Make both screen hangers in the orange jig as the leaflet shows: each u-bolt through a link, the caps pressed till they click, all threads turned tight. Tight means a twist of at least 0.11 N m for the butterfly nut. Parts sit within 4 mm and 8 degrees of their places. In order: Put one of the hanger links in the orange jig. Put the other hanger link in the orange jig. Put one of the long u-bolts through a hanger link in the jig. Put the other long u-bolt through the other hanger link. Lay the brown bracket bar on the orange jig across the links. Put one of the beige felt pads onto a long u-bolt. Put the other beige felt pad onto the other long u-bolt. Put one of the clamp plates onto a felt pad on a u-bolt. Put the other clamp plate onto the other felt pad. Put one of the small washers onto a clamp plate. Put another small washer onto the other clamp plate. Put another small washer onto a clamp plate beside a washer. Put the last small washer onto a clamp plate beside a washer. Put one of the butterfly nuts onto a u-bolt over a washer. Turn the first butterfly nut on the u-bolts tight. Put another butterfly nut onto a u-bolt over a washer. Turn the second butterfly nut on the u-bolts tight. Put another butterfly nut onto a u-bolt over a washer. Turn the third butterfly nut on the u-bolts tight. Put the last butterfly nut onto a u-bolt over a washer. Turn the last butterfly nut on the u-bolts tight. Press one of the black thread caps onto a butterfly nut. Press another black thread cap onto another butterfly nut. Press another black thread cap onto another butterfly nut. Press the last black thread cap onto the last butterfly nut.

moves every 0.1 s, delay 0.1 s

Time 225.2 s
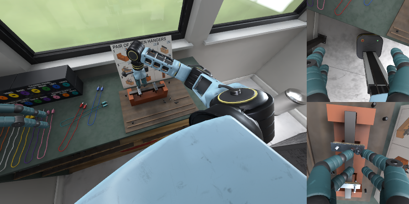C559 R481623360500600500446500584013t518485631i519514631m481515631r481485631e550583332 L415563266500600500580500560112t519566631i519434631m481434631r481566631e389522196 E464558

R490492506500419500500t500500501i500501500
R489493503500417500500
R488495500500417500500
R487497498500416500500e491486506
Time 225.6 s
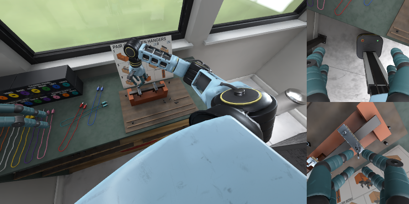C559 R477621362500600500401500514013t518485631i519515631m481515631r481485631e547579335 L415563266500600500580500559112t519566631i519434631m481434631r481566631e389522196 E464558

R488498495500416501500e492487506
R490499493500416500500
R492499490500416501500
R494499489500417500500
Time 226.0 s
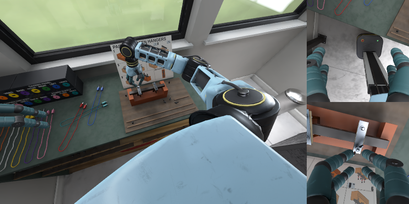C559 R474621361500600500420500440013t518485631i519515631m481515631r481485631e546575336 L415563266500600500580500560112t519566631i519434631m481434631r481566631e389522196 E464558

R496500487500417500500
R499502486500417500500
R502508486500416500500
R504513487500420500500
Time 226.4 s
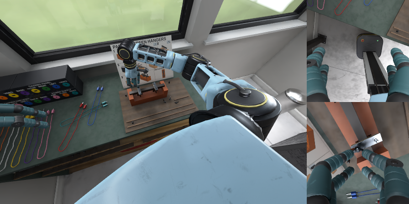C559 R472621357500600500508500400013t518485631i519515631m481515631r481485631e546573337 L415563266500600500580500559112t519566631i519434631m481434631r481566631e389522196 E464558

R504513491500441500500
hold
R502503498500485500500
hold
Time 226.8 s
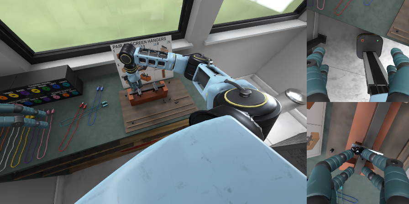C559 R473624355500600500562500421013t518485631i519515631m481515631r481485631e547573337 L415563266500600500580500560112t519566631i519434631m481434631r481566631e389522196 E464558

hold
hold
hold
R499499503500525501500
